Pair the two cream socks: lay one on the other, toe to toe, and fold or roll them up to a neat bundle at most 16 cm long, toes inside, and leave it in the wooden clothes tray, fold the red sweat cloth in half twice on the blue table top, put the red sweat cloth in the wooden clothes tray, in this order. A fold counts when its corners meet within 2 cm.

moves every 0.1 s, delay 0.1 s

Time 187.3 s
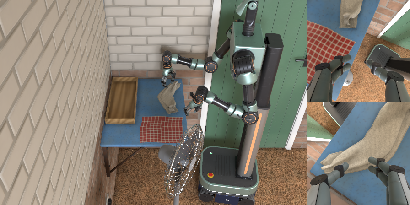C538 R529855753508600496431502428046t500467645i512531647m488531647e602807746 L564844660485593534594503534036t500527646i512474647m488474646e645817621

R490499484496469500500 L523495474490500495500
R491498486496472500500 L521495477491500495500
R494498489497479500500 L517496483493500496500
R497499493498486501500 L511497489495500497500
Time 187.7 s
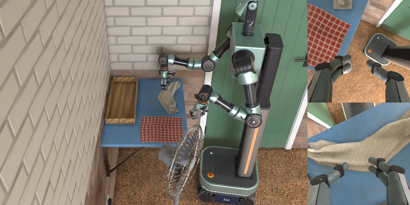C538 R524855746511599494468498405046t500467645i512531647m488531647e597803744 L573842648492597521594500534036t500527646i512474647m488474646e647813610

R499499497499493501500 L506498495
hold
hold
hold
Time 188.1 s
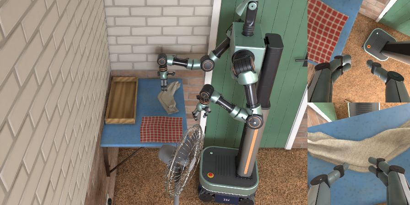C538 R523854744511599494481496402046t500467645i512531647m488531647e596802743 L576842645494598517594499534036t500527646i512474647m488474646e648812607

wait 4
R502503501
R502508501
R503515501501500500500
R504520501
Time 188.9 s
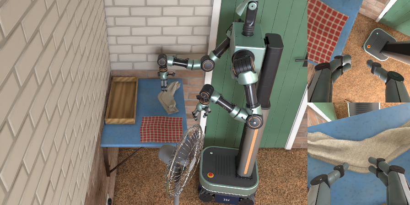C538 R523856744511599494481496402046t500467645i512531647m488531647e596802743 L576842645495598517594499534036t500527646i512474647m488474646e648812607

R504521500
R503518501501500500500
R502513501
R501508500
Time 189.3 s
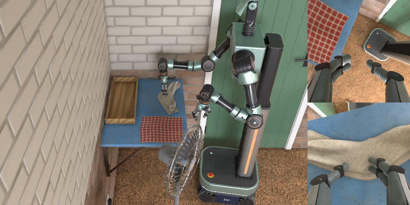C538 R524865744512599495481497402046t500467645i512531647m488531647e597803743 L576842645495598517594499534036t500527646i512474647m488474646e648812607

R501505500
hold
R501502501t500501500
hold
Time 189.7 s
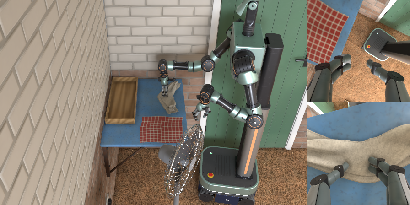C538 R524867744511599495481498402046t500467645i512531647m488531646e597803743 L576842645494598517594499534036t500527646i512474647m488474646e648812607

hold
Rt500505500i500495500m500495500
R502502500
Ri500495500
Rt500505500i500495500m500495500
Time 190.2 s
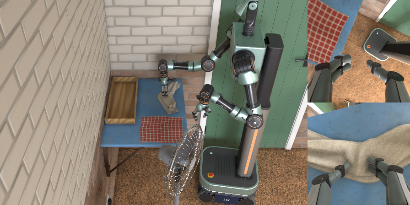C538 R524867744511599495481498402040t500471645i512527647m488528646e597803743 L576842645495598517594499534036t500527646i512474647m488474646e648812607

R502502501499500500500i500495500
Rt500505500i500495500m500496500
Rt500504500i500494500m500496500
Rt500504500i500494500m500496500
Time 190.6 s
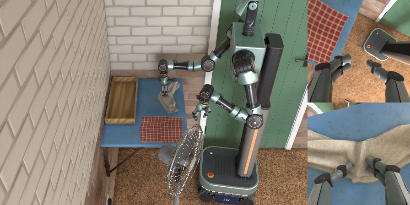C538 R524867744511599495481497402031t500475645i512522647m488525646e597803744 L576842645494598517594499534036t500527646i512474647m488474646e648812607

Rt500504500i500494499m500496500
Rt500504500i500494499m500496500
R502502500499500500500t500504501i500495500m500496501
Rt500504500i500496500
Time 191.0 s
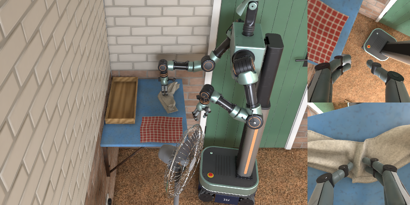C538 R524867744511599495481497402022t500479645i512515646m488522646e597803744 L576842645495598517594499534036t500527646i512474647m488474646e648812607

Rt500504500i500496500m500496500
Rt500505500i500495500m500495500
Rt500505500i500495500m500494500
Rt500505500i500495500
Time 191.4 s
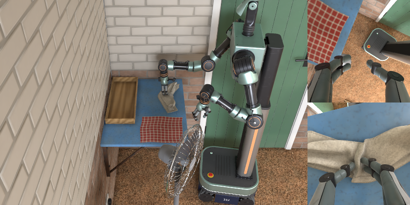C538 R524867744511599494481496402014t500484645i512511647m488518647e597803744 L576842645495598517594499534036t500527646i512474647m488474646e648812607

Rt500505500i500494500m500495500
Rt500505500i500494500m500495500
Rt500505500i500494500m500495500
Rt500506500i500493499m500495500
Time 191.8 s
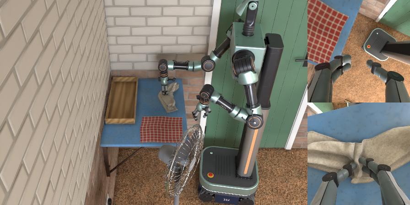C538 R524867744511599494481496402006t500488646i512507648m488514647e597803744 L576842645495598517594499534036t500527646i512474647m488474646e648812607

Rt500501500m500494500
Rt500500499i500496498
Rm500493499
Rm500493499
Rt500504499i500495498m500497499
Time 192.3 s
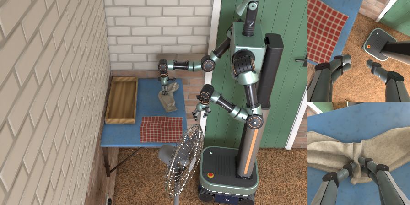C538 R524867744511599494481496402004t500487646i512506648m488510647e597803744 L576842645495598517594499534036t500527646i512474647m488474646e648812607

Rt500509496i500492496m500495497
Rt500514494i500488495m500491496
Rt500515493i500487494m500490495
Rm500490496
hold
R502502501
R502498501
R502492501
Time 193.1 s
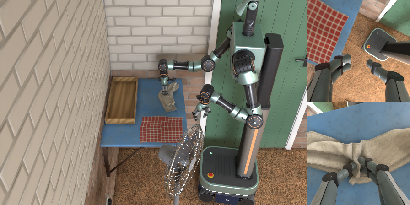C538 R524867744511599494481496402002t500488645i512505647m488508646e597803744 L576842645495598517594499534036t500527646i512474647m488474646e648812607

R501483499499501500500
R499473498 L501499500
R494465494497504501500
R489462489496507502500
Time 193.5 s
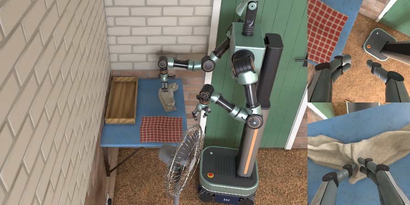C538 R524859744510599493480495402001t500488645i512505647m488508646e597803743 L576842645495598517594499534036t500527646i512474647m488474646e648812607

R484459485494509502500
R481458482494510502500
R480458482493511503500
R479456481492511503500
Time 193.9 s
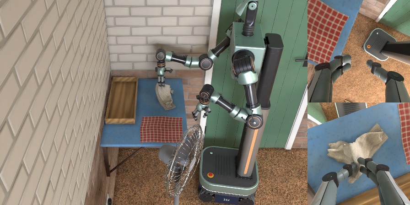C538 R516842737505598483467486407001t500488645i512505647m488508646e592799742 L576842645495598517594499534036t500527646i512474647m488474646e648812607

R480460481492511502500
R478464479492511502500
R476472477491511503500
R473478475491511503500
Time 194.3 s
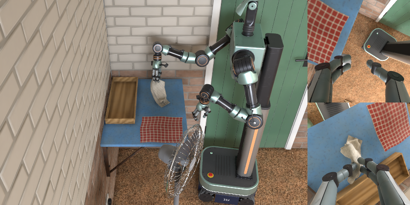C538 R506826728498596472453474416001t500489645i512505647m488508646e585791741 L576842645495598517594499534036t500527646i512474647m488474646e648812607

R472483474490510503500
R471485473490510503500
R472486473490510503500
R473486475490510503500
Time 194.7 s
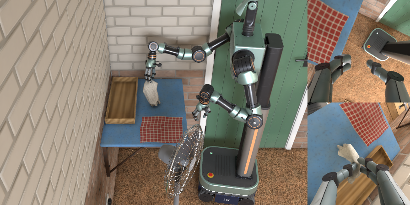C538 R493819716490591460442462428001t500489645i512505647m488508646e578782741 L576842645495598517594499534036t500527646i512474647m488474646e648812607

R479491481491509503500
R487497488493507503500
R498507498496504503500
R508513508500502503500
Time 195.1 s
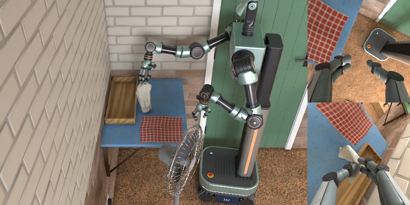C538 R485816708482585451436452440000t500489645i512505648m488508646e575776741 L576842645495598517594499534036t500527646i512474647m488474646e648812607

R514519513501501503500
R515519515502501503500
R516518516502501502500
R518516518503501502500
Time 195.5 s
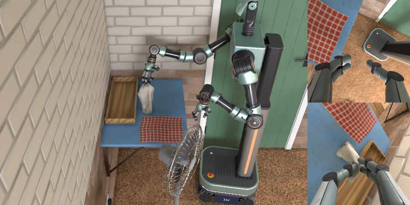C538 R490824713477585453437451440000t500489645i512505648m488508646e581786741 L576842645495598517594499534036t500527646i512474647m488474646e648812607

R521515521503501503500
R524513523503501503500
R526511525503501503500
R526511525503501502500
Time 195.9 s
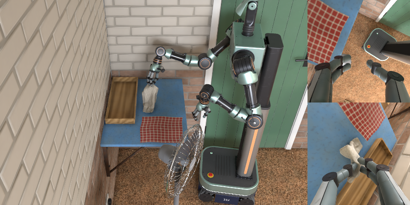C538 R499831722473586457438451439000t500489645i512505648m488508646e590797741 L576842645495598517594499534036t500527646i512474647m488474646e648812607

R525511525504501502500
R525512525504501502500
R525514525503501502500
R523516523503501501500
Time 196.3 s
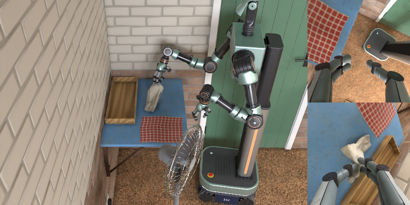C538 R509836733469587462438452438000t500489645i512505648m488508646e601806744 L576842645495598517594499534036t500527646i512474647m488474646e648812607

R522519522503500499500
R521522521504500498500
R520522520504500497500
R521522520503500497500
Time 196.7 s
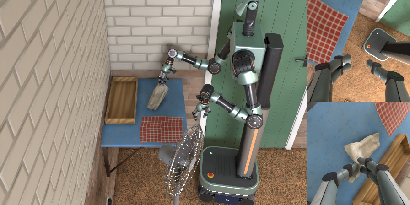C538 R518845743470590467438456436000t500489645i512505647m488508646e610812749 L576842645495598517594499534036t500527646i512474647m488474646e648812607

R521522520503500497500
R520521520503500497500
R518519519504500497500
R517517517504500497500
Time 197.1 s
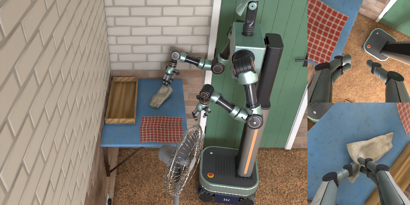C538 R526854751474592471436462434000t500489645i512505647m488508646e618815755 L576842645495598517594499534036t500527646i512474647m488474646e648812607

R516515515503500497500
R515514515503500497500
R515513515503500497500
R514512513503500498500
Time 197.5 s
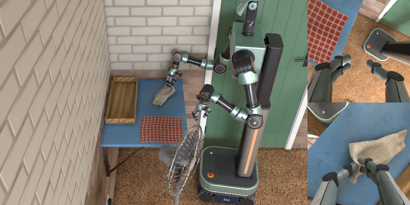C538 R533861758479595476434468432000t500489645i512505647m488508646e623817759 L576842645495598517594499534036t500527646i512474647m488474646e648812607

R511509510503500498500
R508506507
hold
R502500501
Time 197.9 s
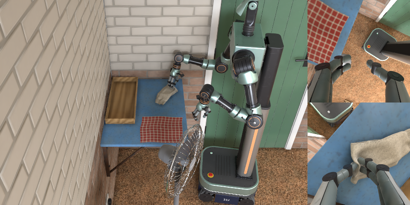C538 R537865762481596479433471431000t500489645i512505647m488508646e626817761 L576842645495598517594499534036t500527646i512474647m488474646e648812607

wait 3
R501498500t500506497i500496497m500499498
R500497500t500489500i500514500m500514501
R500496500t500477501i500526500m500525501
R501495500t500475501i500524500m500525501
